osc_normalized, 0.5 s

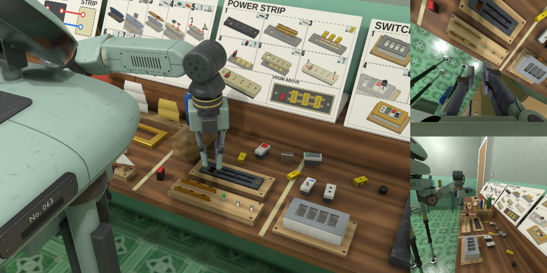R 502 -158 178, 6 -3 -100, 46 -89 5, 18. Base. Camera -268 -514 795, 75 36 -55, 43 -90 -1

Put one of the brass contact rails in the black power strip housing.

[0.135, 0.148, -0.190, 0.009, 0.036, 0.531, 0.71, 0.000, 0.000, 0.000]
